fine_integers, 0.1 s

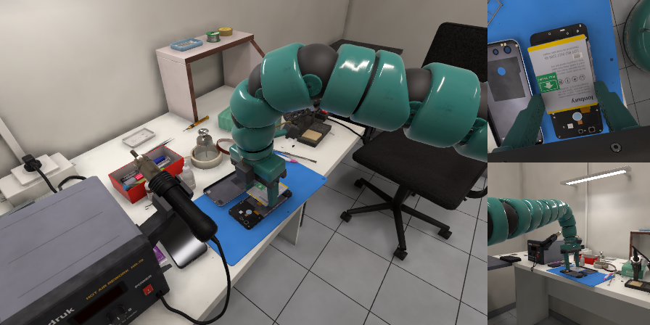R 487 388 43, 9 -11 -99, -78 -63 0, 60. Camera 75 454 472, 77 -6 -64, -9 -100 -2
48653,38849,4253,27797,-13208,2006,5996

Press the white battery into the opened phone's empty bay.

48666,38838,4301,27809,-13221,2007,5064
